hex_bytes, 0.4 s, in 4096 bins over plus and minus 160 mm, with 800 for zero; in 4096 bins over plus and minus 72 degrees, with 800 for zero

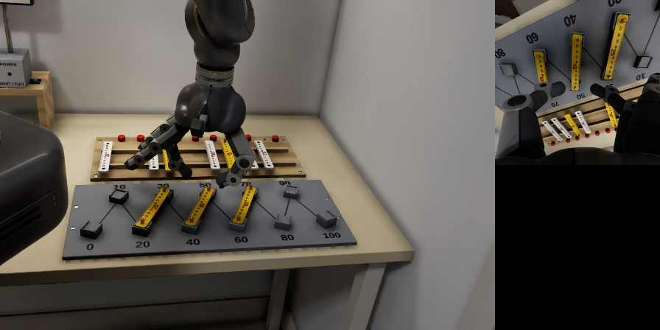R -30 459 737, -3 100 1, -98 -3 22, 44, tips 0 -34 167, 30 123 158, 0 33 170, -30 124 157. Camera 520, 5 50 86, 100 -10 0

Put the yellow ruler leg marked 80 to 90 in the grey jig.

8008008008008008000008006208078008008008009F3801800800800
